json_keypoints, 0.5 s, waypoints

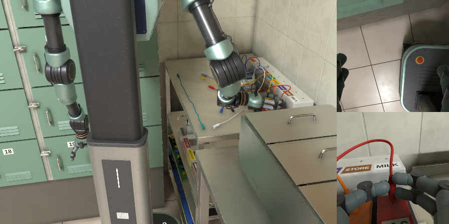R 180 -624 965, 13 -99 -11, -99 -13 0, 4, tips 0 -13 130, 12 8 131, -12 9 132. L 216 263 608, 15 3 -99, 0 -100 -3, 126, tips 0 75 145, 12 -74 147, -12 -74 147. Base. Camera -1131 -301 1641, 87 10 -49, 10 -99 -3
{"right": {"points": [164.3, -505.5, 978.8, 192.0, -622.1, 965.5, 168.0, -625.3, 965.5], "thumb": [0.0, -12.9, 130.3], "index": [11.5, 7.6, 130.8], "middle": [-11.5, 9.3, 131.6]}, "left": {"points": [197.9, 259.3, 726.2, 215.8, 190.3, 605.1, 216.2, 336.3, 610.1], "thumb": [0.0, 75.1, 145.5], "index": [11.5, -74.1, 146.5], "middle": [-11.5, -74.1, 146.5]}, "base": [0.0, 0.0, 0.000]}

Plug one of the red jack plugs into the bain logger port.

{"right": {"points": [164.4, -504.8, 970.5, 190.1, -621.6, 957.3, 170.3, -624.3, 957.2], "thumb": [0.0, -2.6, 123.9], "index": [11.5, 0.8, 126.7], "middle": [-11.5, -0.7, 126.1]}, "left": {"points": [197.8, 259.5, 726.2, 215.7, 190.5, 605.1, 216.1, 336.6, 610.1]}}
